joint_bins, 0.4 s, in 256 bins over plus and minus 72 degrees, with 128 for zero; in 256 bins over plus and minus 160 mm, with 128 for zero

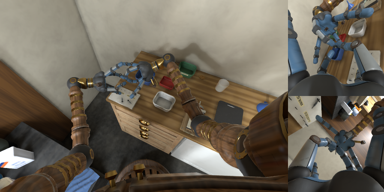R joints 37 23 -44 86 83 -88 -76, 669 -30 200, -2 93 -37, 0 37 93, 5, tips 0 -12 163, 133 0 167, 0 12 164, -135 0 167. L joints -4 17 9 80 78 -96 5, 669 -8 197, 1 -99 -17, -100 -1 -1, 23, tips 0 22 179, 145 0 158, 0 -21 179, -145 0 158. Torso joints 579. Base. Head -13 58. Camera 104 -16 910, 51 -12 -85, -22 -98 0

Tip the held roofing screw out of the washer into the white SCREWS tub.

137 124 131 134 126 121 130 0 128 128 128 128 128 128 128 128 128 128 128 128 136 124 133 134 128 123 129 31 128 128 128 128 128 128 128 128 128 128 128 128 128 128 128 128 128 128
